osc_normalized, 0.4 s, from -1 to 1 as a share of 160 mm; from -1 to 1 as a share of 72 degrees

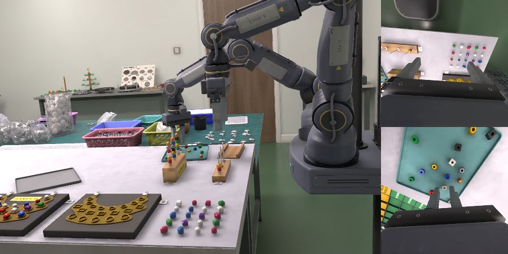R 616 -175 898, 0 0 -100, 79 61 0, 22. L 363 330 1079, 0 0 -100, 0 100 0, 110. Base. Camera 208 1390 1297, 22 -95 -21, -98 -20 -8

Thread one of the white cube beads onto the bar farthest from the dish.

[0.004, -0.007, -0.007, 0.000, 0.000, 0.000, 0.59, 0.000, 0.000, 0.000, 0.000, 0.000, 0.000, -1.00, 0.000, 0.000, 0.000]
